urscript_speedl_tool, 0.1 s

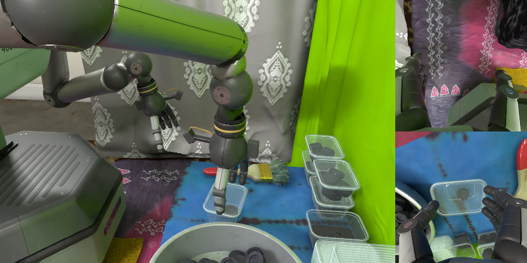R 61 440 545, 1 100 3, 33 -3 94, 81, tips 0 -51 144, 23 48 146, 0 48 146, -23 48 146. L -104 501 899, 27 96 -3, -10 0 -99, 126, tips 0 76 145, 23 -74 147, 0 -74 147, -23 -74 147. Camera 509, 0 48 88, 100 0 0

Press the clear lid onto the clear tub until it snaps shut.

speedl(in_tool([0.000, 0.001, 0.000, 0.00, 0.00, 0.00]), a=5) # right
rq_move(87) # right
set_thumb([0.000, 0.012, 0.006]) # right
set_index([0.000, 0.000, 0.000]) # right
set_middle([0.000, 0.009, -0.001]) # right
set_ring([0.000, 0.016, 0.004]) # right
speedl(in_tool([0.000, 0.000, 0.000, 0.00, 0.00, 0.00]), a=5) # left
rq_move(0) # left
set_thumb([0.000, 0.000, 0.000]) # left
set_index([0.000, 0.000, 0.000]) # left
set_middle([0.000, 0.000, 0.000]) # left
set_ring([0.000, 0.000, 0.000]) # left
